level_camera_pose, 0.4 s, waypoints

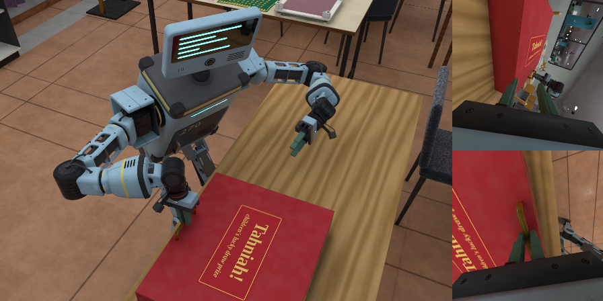R -133 1103 880, 11 99 -6, -89 13 44, 12. L 246 1042 1152, -59 33 -74, -17 -94 -29, 39. Base. Camera 2056, 0 67 74, 100 0 0
R467776470511599494411513544012 L562760538441533426483406471039 B500500500

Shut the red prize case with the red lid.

R467776470511599494411513544008
